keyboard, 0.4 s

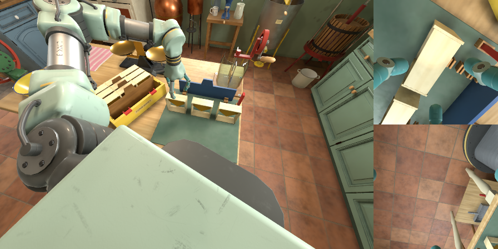R 530 265 -88, 0 100 0, -85 0 53, 142, tips 0 -82 147, 71 41 147, -71 41 147. L -53 447 467, 0 100 0, -71 0 70, 74, tips 0 45 146, 38 -22 147, -40 -23 147. Base. Head 32 59. Camera 1402, 0 86 51, 100 0 0

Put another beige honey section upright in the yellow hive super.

L> f9
